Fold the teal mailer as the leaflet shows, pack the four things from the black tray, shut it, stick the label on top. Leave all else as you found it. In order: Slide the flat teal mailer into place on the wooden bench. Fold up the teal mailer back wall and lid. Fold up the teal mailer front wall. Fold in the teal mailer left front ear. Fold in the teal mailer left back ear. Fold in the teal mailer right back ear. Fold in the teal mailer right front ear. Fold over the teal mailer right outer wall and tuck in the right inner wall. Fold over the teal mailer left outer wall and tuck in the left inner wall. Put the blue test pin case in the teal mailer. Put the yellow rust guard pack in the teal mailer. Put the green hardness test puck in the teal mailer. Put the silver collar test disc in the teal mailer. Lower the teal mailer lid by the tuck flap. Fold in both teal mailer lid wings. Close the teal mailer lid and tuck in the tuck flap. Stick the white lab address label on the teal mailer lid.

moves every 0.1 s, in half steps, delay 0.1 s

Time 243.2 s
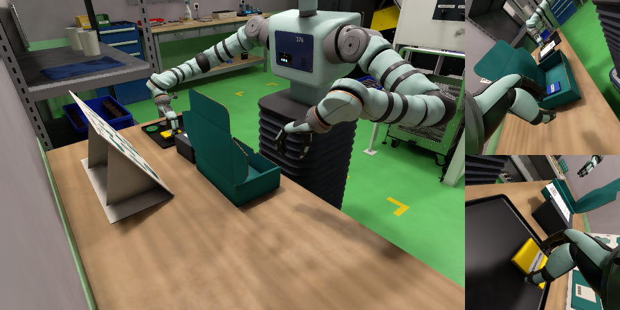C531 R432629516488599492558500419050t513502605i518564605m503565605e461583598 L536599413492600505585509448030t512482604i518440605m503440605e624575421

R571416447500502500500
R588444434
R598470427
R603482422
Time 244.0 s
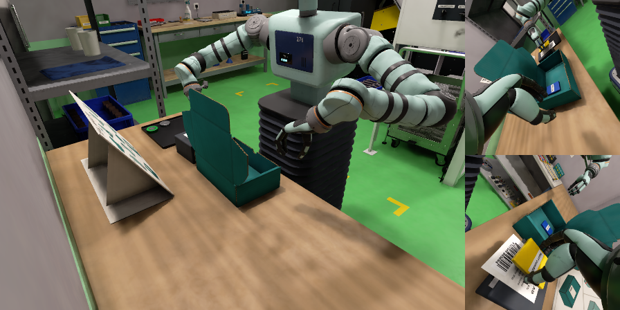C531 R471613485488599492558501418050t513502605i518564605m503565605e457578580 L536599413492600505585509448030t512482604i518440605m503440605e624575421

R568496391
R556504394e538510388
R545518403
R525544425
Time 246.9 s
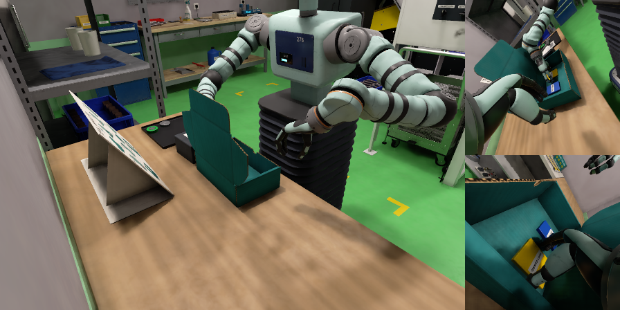C531 R486636450489599492557500418076t513492604i518581606m503581605e474589544 L536599413492600505585509448030t512482604i518440605m503440605e624575421

Rt500501501
R500494502t500503501m500501500
R500486504
R503470506
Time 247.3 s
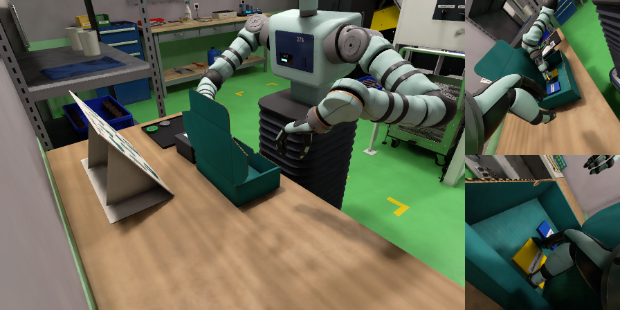C531 R485636450489599492557500418081t513491604i518585606m503585605e474589544 L536599413492600505585509448030t512482604i518440605m503440605e624575421

R507432513
R511398527
R500402548
R487426572
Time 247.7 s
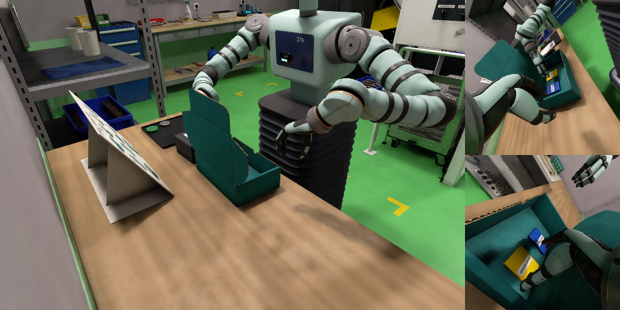C531 R487622453488599491557499418080t513493604i518585606m503585605e469584547 L536599413492600505585509448030t512482604i518440605m503440605e624575421

R467456595
R448484613
R435498617
R426500611
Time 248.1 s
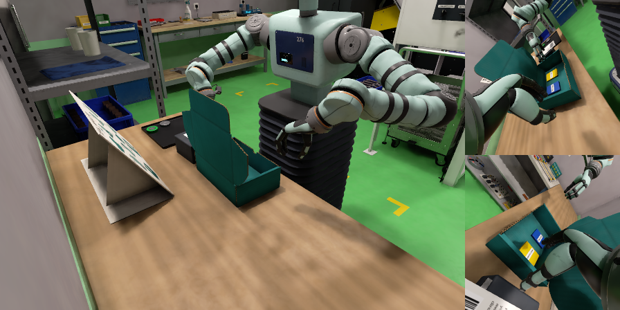C531 R480612472488599491557499418080t513493604i518585606m503586605e459580565 L536599413492600505585509448030t512482604i518440605m503440605e624575421

R415500600e491490595
R404502589e497488581
R398502586e498484568
R395502584e501484558
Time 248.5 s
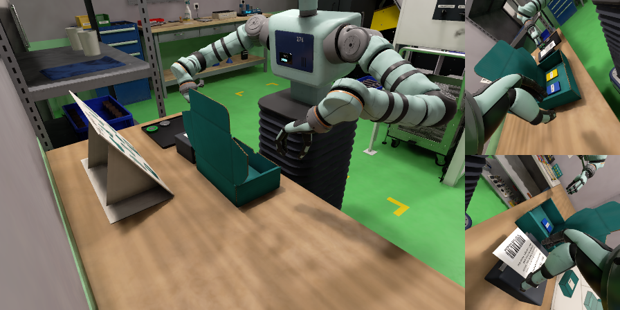C531 R461613494489599491557499418080t513493604i518585606m503586605e457578587 L536599413492600505585509448030t512482604i518440605m503440605e624575421

R393504582
R393502582
R395502582
R395504582502500502500
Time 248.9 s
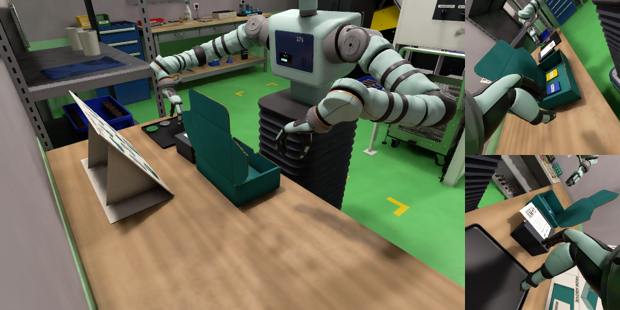C531 R437614512489599491557499418080t513493604i518585606m503586605e457574599 L536599413492600505585509448030t512482604i518440605m503440605e624575421

R401512578
R408524571
R418542564
R433550552
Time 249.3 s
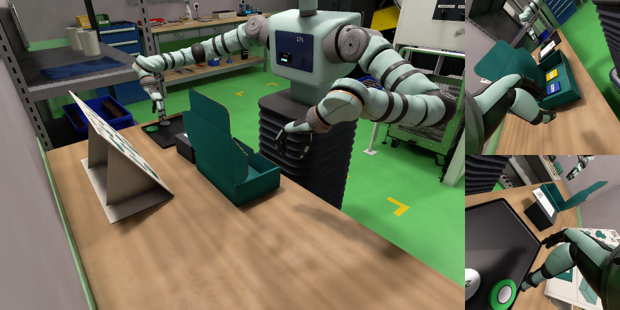C531 R415617528489599491557499418080t513493604i518585606m503586605e457572599 L536599413492600505585509448030t512482604i518440605m503440605e624575421

R463534532
hold
hold
hold
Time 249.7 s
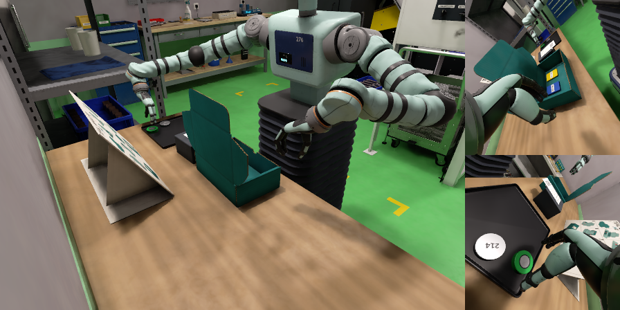C531 R405625536489599491557499418080t513493604i518585606m503586605e456574594 L536599413492600505585509448030t512482604i518440605m503440605e624575421

hold
hold
R502498500
hold
R504498500
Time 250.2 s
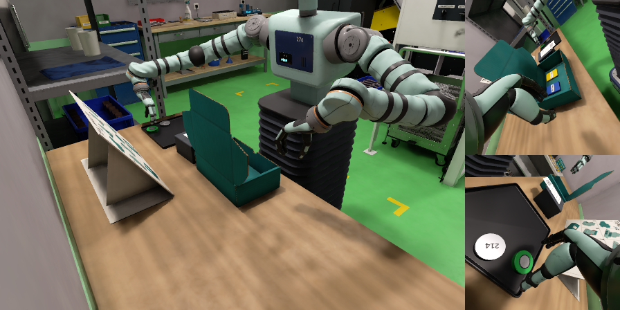C531 R406625535489599492557500418080t513493604i518585606m503586605e456574594 L536599413492600505585509448030t512482604i518440605m503440605e624575421

hold
hold
R500512502t500503500i500499500m500497500
R500526502t500505500i500497500m500495500
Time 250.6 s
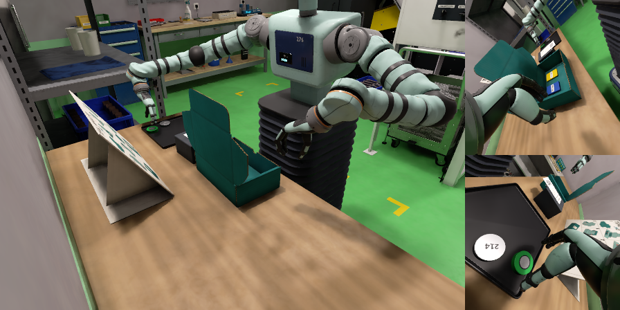C531 R406625535488599492557500418080t513493604i518585606m503585605e456574595 L536599413492600505585509448030t512482604i518440605m503440605e624575421

R502530500t500505500i500497500m500495500
R502532500t500504500i500496500m500495500
R502532502t500505500i500497500m500495500
R502528502t499505500i500497500m500495500
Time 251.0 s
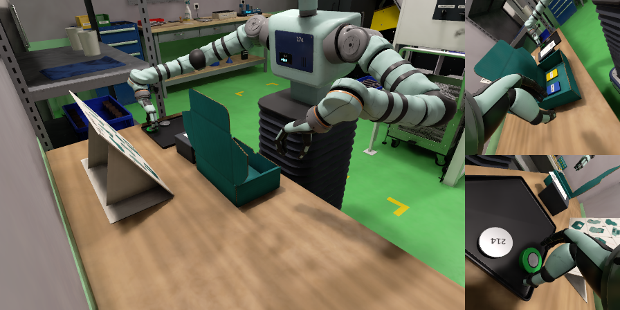C531 R406633535489599492557500418068t513499605i518580606m503579605e457577592 L536599413492600505585509448030t512482604i518440605m503440605e624575421

R502516502t500505500i500497499m500495500
Rt500505500i500497499m500495500
Rt500505500i500496500m500495500
Rt500505500i500494500m500495500
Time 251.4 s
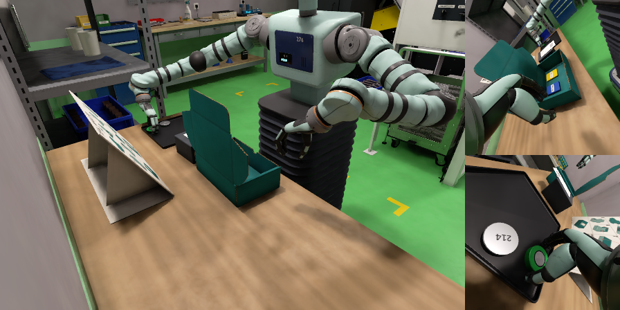C531 R406636535489599492557500418057t513505605i518576605m503573605e458579590 L536599413492600505585509448030t512482604i518440605m503440605e624575421

Rt500504500i500494500m500495500
Rt500504500i500495500m500495500
Rt500504500i500495500m500495500
Rt500499500i500495500m500500501
Ri500495500m500501500
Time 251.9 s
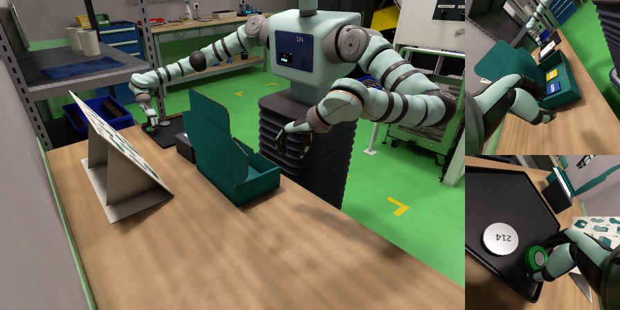C531 R406636535489599492557500418047t513509605i518569605m503567605e458579590 L536599413492600505585509448030t512482604i518440605m503440605e624575421

Rt500504500i500498500m500498500
Rt501514499i500494500m500495499
Rt501522497i500490499m500493499
Rt501522496i500488498m500493498
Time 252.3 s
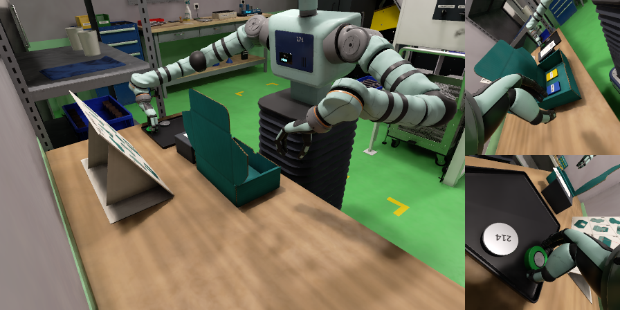C531 R406636535489599492557500418045t513509605i518567605m503567605e458579590 L536599413492600505585509448030t512482604i518440605m503440605e624575421

Rt501522496i499486498m500491498
R504490500i499485498
R512454495500502500500
R523416486
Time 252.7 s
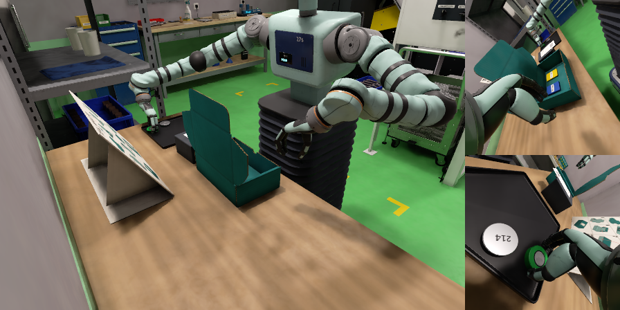C531 R406636535489599492557500418043t513511605i517567605m503566605e458579590 L536599413492600505585509448030t512482604i518440605m503440605e624575421

R545406470500504500500
R568416452500508500500
R585442440498508498500
R596468431498506498500e501496510
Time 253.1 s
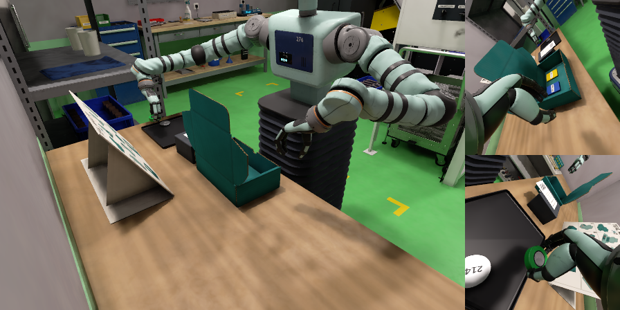C531 R415618528487599493554501416043t513511605i517567606m503566605e457573600 L536599413492600505585509448030t512482604i518440605m503440605e624575421

R600484426500506498500
R603490424498508498500
R605490424498508498500
R605492424498506498500
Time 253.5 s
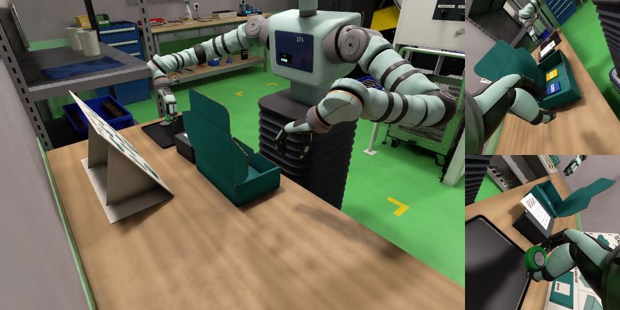C531 R437614512487599494549501413043t513511605i517567606m503566605e457574600 L536599413492600505585509448030t512482604i518440605m503440605e624575421

R605492424498506498500
R605492424498506500500
R601492422498506500500
R597492421498506498500
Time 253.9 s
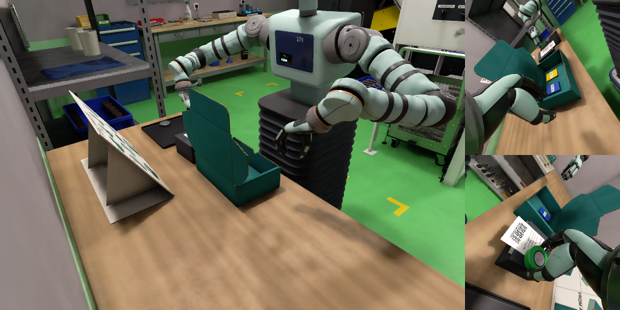C531 R460613495487599494544501410043t513511605i517567606m503566605e456577590 L536599413492600505585509448030t512482604i518440605m503440605e624575421

R591494415500506498500e511520403
R586494408500506500500e520520394
R581494404498506500500
R577494402498506500500
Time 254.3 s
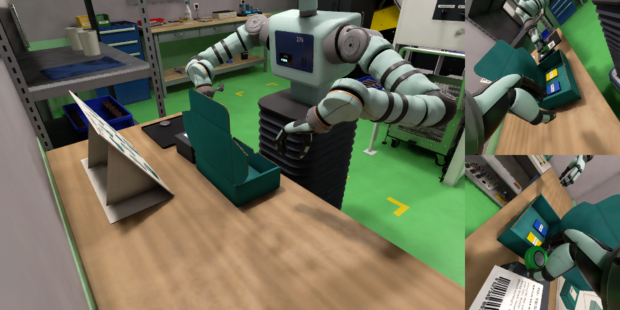C531 R480613475487599495539501408043t513511605i517567606m503566605e459580568 L536599413492600505585509448030t512482604i518440605m503440605e624575421

R577494400498504500500t500522496m501492498
R577498402498504500500
R572508413498504500500
R564520428496504502500
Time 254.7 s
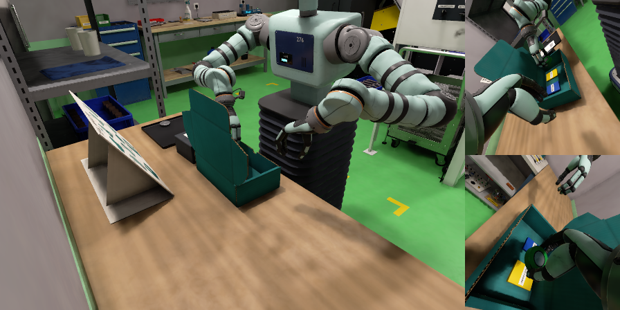C531 R498613453488599496536501407043t513511605i517567606m503566605e468580544 L536599413492600505585509448030t512482604i518440605m503440605e624575421

R550548457
R539570484498502500500
R526574498
R516566504
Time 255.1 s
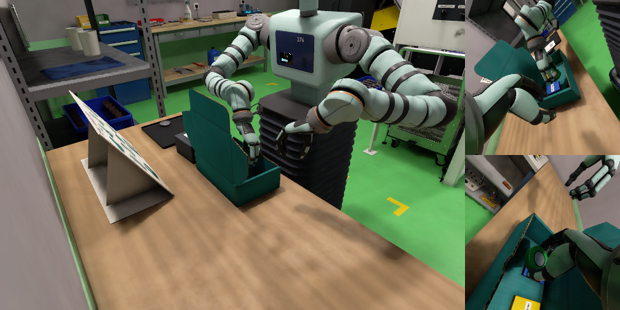C531 R509623442487599496534501406043t512511605i518567606m503566605e480584533 L536599413492600505585509448030t512482604i518440605m503440605e624575421

R507550505
R500536504
R500516502
hold
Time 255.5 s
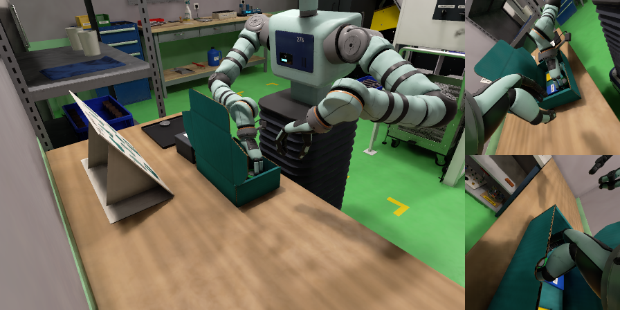C531 R512636442487599496533500406043t512511605i518567606m503566605e484590534 L536599413492600505585509448030t512482604i518440605m503440605e624575421

hold
hold
hold
R500496504
R501496506
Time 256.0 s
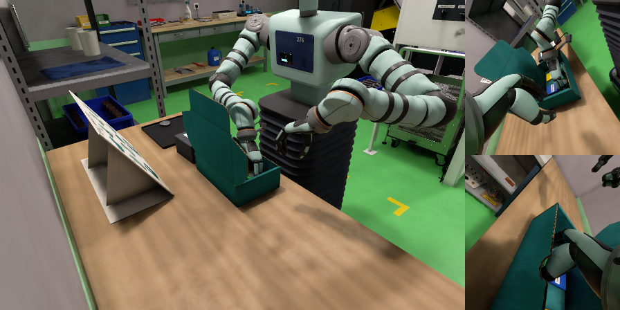C531 R511636442487599495534500406043t512511605i518567606m503566605e484590534 L536599413492600505585509448030t512482604i518440605m503440605e624575421

hold
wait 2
R500496502t500511499i500493499m500496499
Rt500501500i500499500m500499500
Rt500499500i500501500m500501500
